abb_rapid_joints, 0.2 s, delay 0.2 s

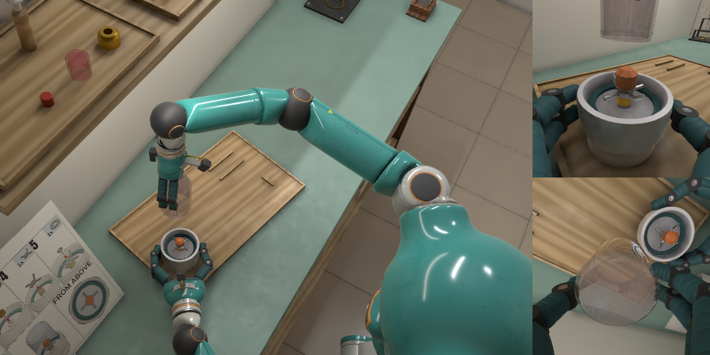R joints 113 62 -58 70 91 -106 -49, 616 -255 168, -1 2 -100, 9 100 2, 65, tips 0 -45 146, 12 37 147, -12 36 147. L joints 80 31 -53 80 -65 21 -149, 594 -164 52, 24 -96 -16, -97 -25 1, 84, tips 0 54 145, 12 -47 147, -12 -48 147. Torso joints 359. Base. Camera 460 494 1321, -3 -57 -82, -99 -7 9
T_ROB_R: MoveAbsJ [112.6,61.5,-58.5,70.4,91.4,-106.4,-49.2], vmax, fine, tool0;
T_ROB_R: g_MoveTo 64.7;
T_ROB_R: Set_thumb [0.0,-45.4,145.5];
T_ROB_R: Set_index [11.5,36.9,146.6];
T_ROB_R: Set_middle [-11.5,35.9,146.8];
T_ROB_L: MoveAbsJ [80.3,30.7,-53.3,79.6,-65.2,21.2,-149.1], vmax, fine, tool0;
T_ROB_L: g_MoveTo 84.3;
T_ROB_L: Set_thumb [0.0,53.9,145.2];
T_ROB_L: Set_index [11.5,-47.3,146.7];
T_ROB_L: Set_middle [-11.5,-47.7,146.6];
Set_torso [358.9];
Set_base [0.0,0.0,0.0];

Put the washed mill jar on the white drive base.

T_ROB_R: MoveAbsJ [114.3,61.3,-61.1,72.5,93.3,-105.3,-80.6], vmax, fine, tool0;
T_ROB_R: g_MoveTo 49.9;
T_ROB_R: Set_thumb [0.0,-30.7,144.5];
T_ROB_R: Set_index [11.5,25.5,145.5];
T_ROB_R: Set_middle [-11.5,23.3,144.9];
T_ROB_L: MoveAbsJ [79.8,30.3,-52.9,79.1,-65.0,21.5,-149.8], vmax, fine, tool0;
T_ROB_L: g_MoveTo 69.8;
T_ROB_L: Set_thumb [0.0,24.6,142.9];
T_ROB_L: Set_index [11.5,-26.6,144.6];
T_ROB_L: Set_middle [-11.5,-24.6,144.5];
Set_torso [361.2];
Set_base [0.0,0.1,0.0];
